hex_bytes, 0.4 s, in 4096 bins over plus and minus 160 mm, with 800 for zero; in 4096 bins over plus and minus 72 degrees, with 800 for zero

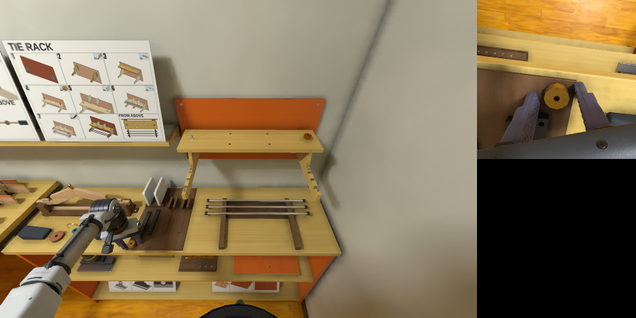R -420 718 360, 0 100 1, -94 1 -35, 45. Base. Head 0 39. Camera 731, 0 63 78, 100 0 0

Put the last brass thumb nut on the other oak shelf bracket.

800800800800800800EE7800800800800800
